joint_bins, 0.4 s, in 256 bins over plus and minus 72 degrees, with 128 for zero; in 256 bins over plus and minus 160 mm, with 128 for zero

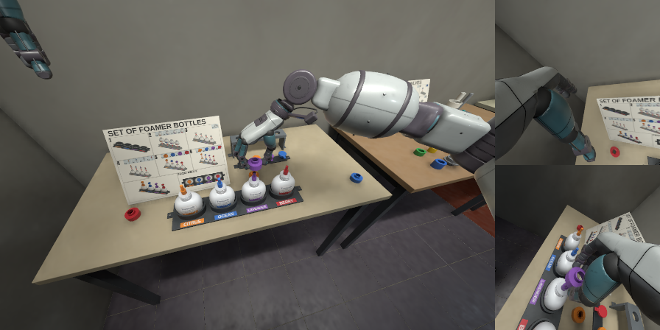R joints 103 59 -73 116 105 -67 -30, 605 -151 209, -3 -1 -100, 12 99 -1, 40, tips 22 30 153, 33 90 155, 9 90 154. L joints -5 131 51 107 91 -83 79, 699 299 502, -1 0 -100, -85 -52 1, 119, tips 21 14 152, 30 -130 154, 6 -130 154. Torso joints 444. Base. Head -14 44. Camera 213 -21 584, 70 -18 -69, -25 -97 0

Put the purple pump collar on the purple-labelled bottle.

127 129 127 128 128 130 127 54 128 128 128 128 128 128 128 128 128 128 128 128 128 128 128 128 255 128 128 128 128 128 128 128 128 128 127 128 128 128 128 128
